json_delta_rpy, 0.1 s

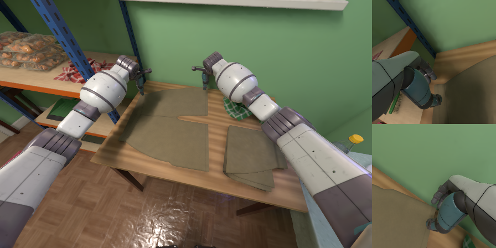R 998 -131 834, 4 0 -100, 99 -12 4, 43, tips 21 25 153, 30 91 155, 6 86 154. L 939 298 835, 0 0 -100, -95 -31 0, 45, tips 21 -25 153, 30 -91 155, 6 -91 154. Base. Head 0 52. Camera 207 0 1386, 62 0 -78, 0 -100 0

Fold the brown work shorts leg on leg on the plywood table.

{"right": {"grip": 0.44}, "left": {"grip": 0.37}}
